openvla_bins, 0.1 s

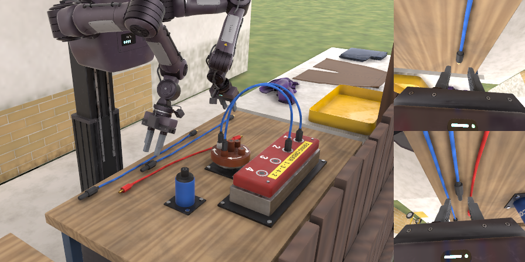R -150 64 1327, -28 96 3, 81 25 -53, 36. L 139 -102 1699, 30 58 76, -83 -23 50, 36. Base. Camera 1534, 1 -91 -42

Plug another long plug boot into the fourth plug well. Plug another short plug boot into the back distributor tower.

127 135 130 120 125 133 84 129 134 132 136 131 123 84 128 128 128
